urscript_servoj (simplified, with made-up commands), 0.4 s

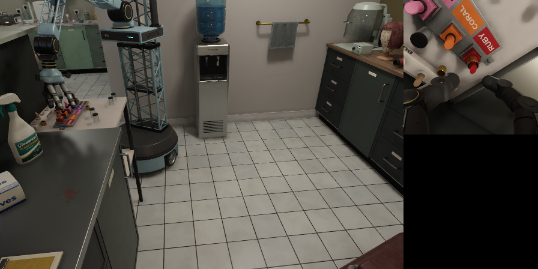R joints -6 61 16 71 -25 38 -47, 918 227 970, 21 3 -98, 20 98 7, 35, tips 0 -30 176, 30 123 158, 0 28 178, -30 124 157. Torso joints 660. Base. Camera 1719 1396 1486, -78 -37 -50, -41 91 -2
servoj([-0.1120, 1.0662, 0.2772, 1.2468, -0.4287, 0.6659, -0.8281])
rq_move(197)
set_thumb([0.000, -0.030, 0.176])
set_index([0.030, 0.123, 0.158])
set_middle([0.000, 0.028, 0.178])
set_ring([-0.030, 0.124, 0.157])
set_torso([0.660])
set_base([0.000, 0.000, 0.0000])

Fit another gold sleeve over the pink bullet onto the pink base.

servoj([-0.1196, 1.1026, 0.2244, 1.1690, -0.3419, 0.7342, -0.6350])
rq_move(209)
set_thumb([0.000, -0.026, 0.176])
set_index([0.030, 0.125, 0.157])
set_middle([0.000, 0.022, 0.177])
set_ring([-0.030, 0.125, 0.157])
